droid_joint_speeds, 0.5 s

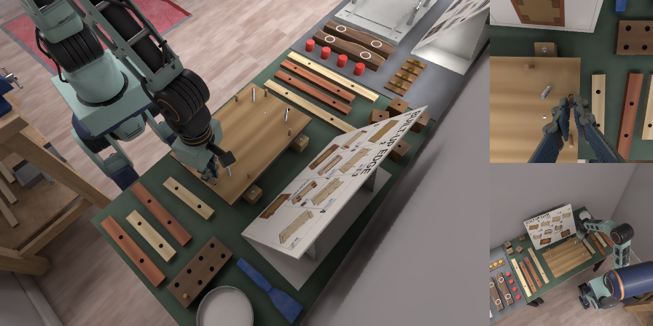R joints -1 22 10 117 -5 41 -9, 448 68 107, 1 0 -100, 40 -92 0, 9. Torso joints 388. Base. Camera 751 -44 706, -40 29 -87, 66 75 -5

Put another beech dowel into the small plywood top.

[-0.01, 0.04, -0.01, 0.00, -0.01, -0.02, 0.01, 1.00, 0.000, 0.000, 0.000, 0.000]
